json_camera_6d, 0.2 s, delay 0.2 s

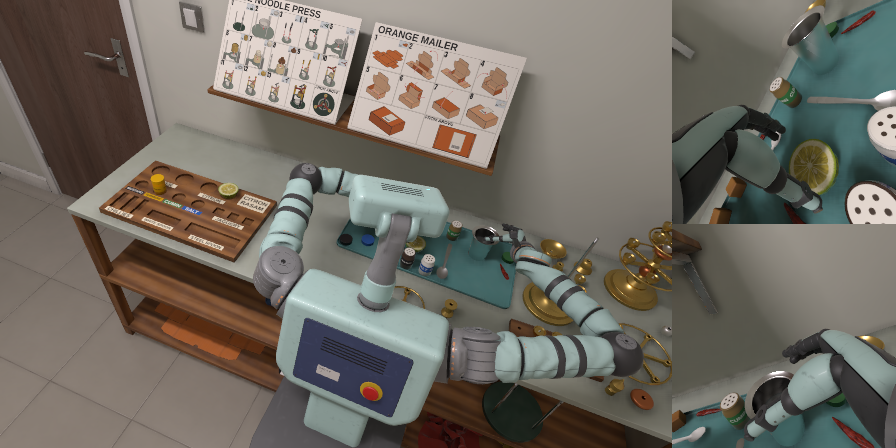R 489 26 1327, -58 -18 80, 78 -39 49, 81, tips 13 -9 104, 17 85 105, 3 87 106. L 264 32 1397, -9 71 70, -78 39 -49, 78, tips 13 6 105, 17 -84 105, 3 -85 105. Base. Camera 1056, 9 -71 -70
{"right": {"position": [0.489, 0.026, 1.327], "rotation": [-0.221, -0.905, -0.363, 0.784, -0.387, 0.486], "gripper": 0.081, "thumb": [0.013, -0.009, 0.104], "index": [0.017, 0.085, 0.105], "middle": [0.003, 0.087, 0.106]}, "left": {"position": [0.264, 0.032, 1.397], "rotation": [0.625, 0.588, -0.514, -0.775, 0.393, -0.494], "gripper": 0.078, "thumb": [0.013, 0.006, 0.105], "index": [0.017, -0.084, 0.105], "middle": [0.003, -0.085, 0.105]}, "base": [0.000, 0.000, 0.000]}

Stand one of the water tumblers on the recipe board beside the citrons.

{"right": {"position": [0.489, 0.026, 1.326], "rotation": [-0.221, -0.905, -0.363, 0.784, -0.387, 0.486], "gripper": 0.081, "thumb": [0.013, -0.009, 0.104], "index": [0.017, 0.087, 0.105], "middle": [0.003, 0.088, 0.106]}, "left": {"position": [0.262, 0.053, 1.418], "rotation": [0.632, 0.584, -0.509, -0.770, 0.398, -0.499], "gripper": 0.077, "thumb": [0.013, 0.005, 0.105], "index": [0.017, -0.083, 0.105], "middle": [0.003, -0.083, 0.105]}, "base": [0.000, 0.000, 0.000]}
